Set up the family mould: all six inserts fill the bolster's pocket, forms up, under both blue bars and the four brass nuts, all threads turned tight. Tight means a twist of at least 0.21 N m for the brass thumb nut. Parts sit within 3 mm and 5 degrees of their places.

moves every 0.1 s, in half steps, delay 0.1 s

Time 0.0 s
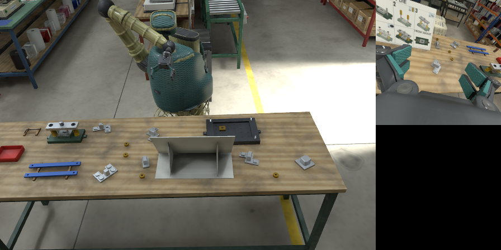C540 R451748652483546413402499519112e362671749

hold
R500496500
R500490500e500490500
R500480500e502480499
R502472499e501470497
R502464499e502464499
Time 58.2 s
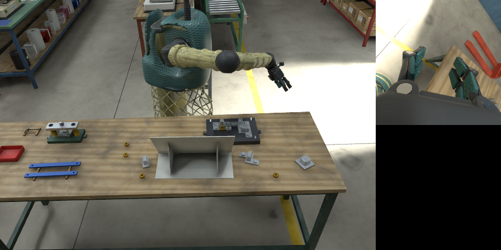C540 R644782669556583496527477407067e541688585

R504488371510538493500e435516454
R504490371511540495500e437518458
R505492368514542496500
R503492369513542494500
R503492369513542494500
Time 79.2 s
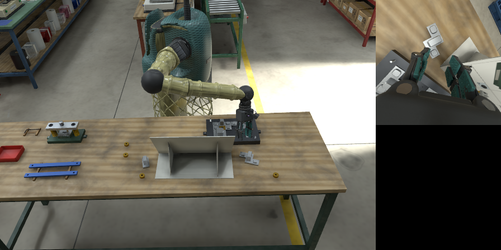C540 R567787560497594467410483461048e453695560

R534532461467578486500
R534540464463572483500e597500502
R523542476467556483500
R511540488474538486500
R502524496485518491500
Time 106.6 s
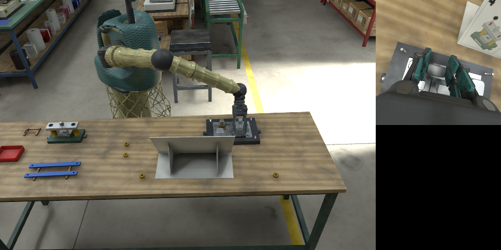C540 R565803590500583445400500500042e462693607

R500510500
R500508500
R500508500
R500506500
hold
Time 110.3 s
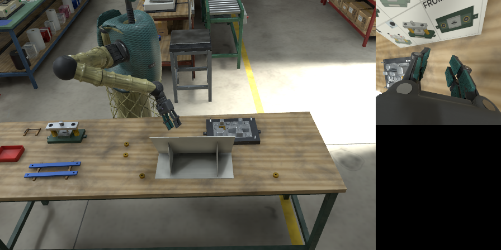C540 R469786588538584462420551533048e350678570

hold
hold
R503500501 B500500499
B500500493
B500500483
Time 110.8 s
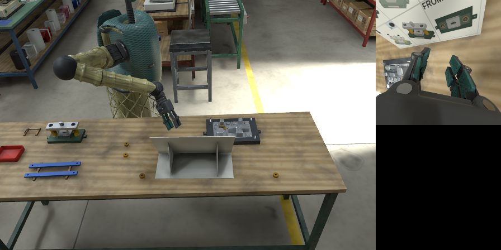C540 R468787587538584461421551534048e349678571

B500500471
R497498499 B500500458
B500500448
R498498501 B500500439
R498498501 B500500432
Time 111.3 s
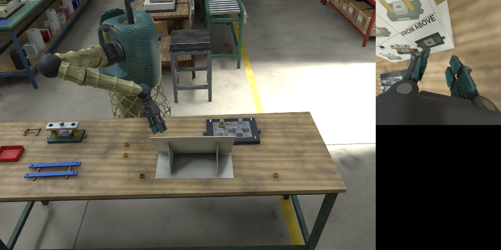C540 R445786578532584456427551545048e329678577

R498500501 B500500426
R498500501 B500500423
B500500423
B500500423
B500500426
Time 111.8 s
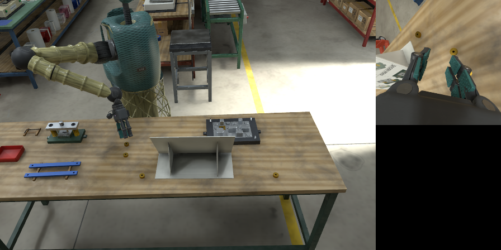C540 R397787570519584449442551563048e286678601

B500500432
B500500440
B500500448
B500500458
R504498500 B500500470
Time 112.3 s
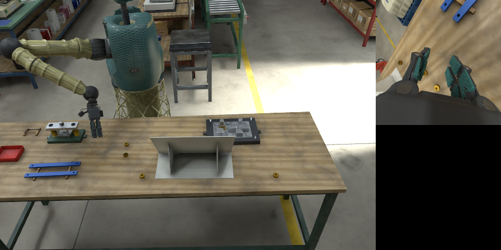C540 R358786573507584446458551575048e255678631

B500500483
R506500498
hold
hold
hold
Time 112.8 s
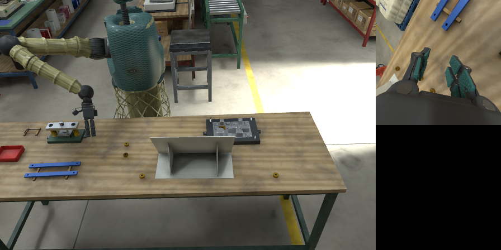C540 R351786575504584446461551577048e249678639

R481494486502502499500 B500500500
R458488468506504498500
R432482451509506499500
R414480437509510499500
R403478427506514501500
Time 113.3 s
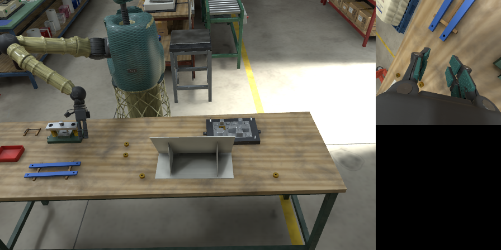C540 R337783565502587450465547581048e243678647

R402480425501516502500
R402484425495518503500
R399488425493520504500
R399494425504520500500
R400504427520518494500
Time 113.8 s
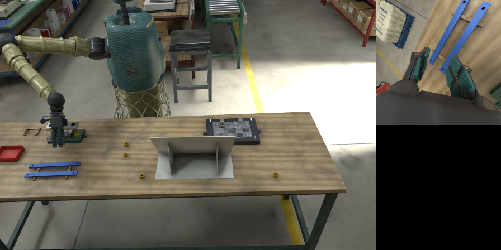C540 R310780545494587451479547586048e237681653

R405516431535516492500
R413528435544514491500
R425550444548514490500
R437572455548512490500
R459576469536510493500
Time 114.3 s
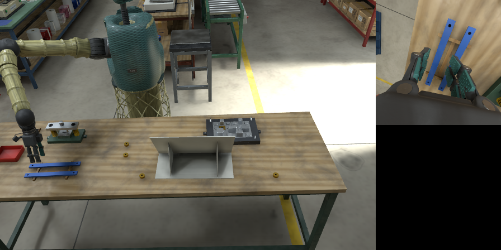C540 R289788530498599485493514599048e243684642

R481566486521506496500
R494538499
R501510502501502502500
hold
hold
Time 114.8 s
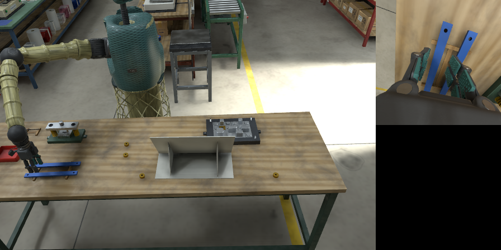C540 R285800527500600500497500600048e251692631

R520506501
R543514503
R562524503
R566534503e525512472
R549544502
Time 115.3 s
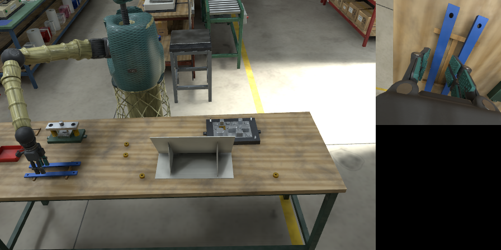C540 R296805527500600500497500600048e255693626

R527546501
R511540502
R504528500
R501514502
R501504502
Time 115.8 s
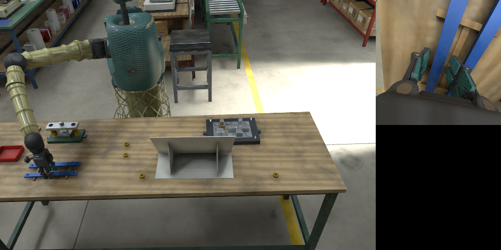C540 R300814527500600500497500600048e257696623

hold
hold
R501498502500500500460
R501498502500500500460
R500498500498500501460
R502500499498500501475
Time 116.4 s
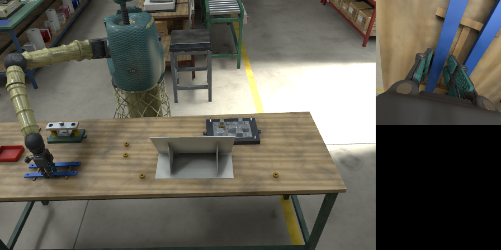C540 R300815527500600500497500600025e257697623

R502500499500500500500
hold
hold
hold
R501476502
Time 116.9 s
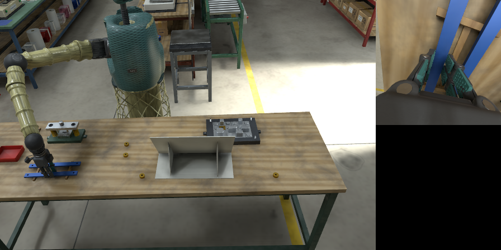C540 R300815527500600500497500600026e257697623

R502450503498498501500
R507420510494490502500
R511400524489478502500
R520398546483466504500
R531408566480458506500
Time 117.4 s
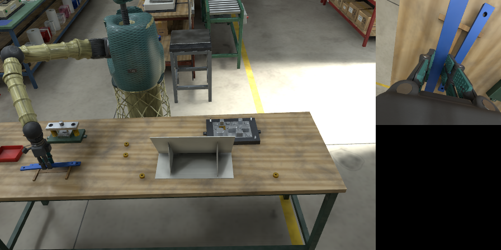C540 R301797530499600493486506599026e253689630

R539424582477452508500
R542438590475448514500
R545446595475444516500e445490581
R544452598474446519500
R545458599475448521500
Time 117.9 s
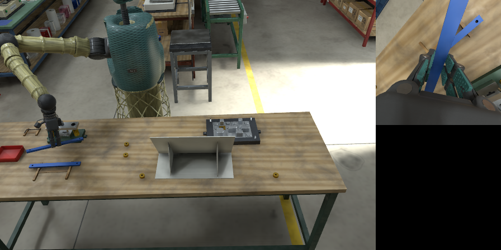C540 R311779553496595469441523577026e239680652

R546462601476452522500
R546468601479458523500
R543472596483466521500
R535478575488476515500
R525486553494486509500
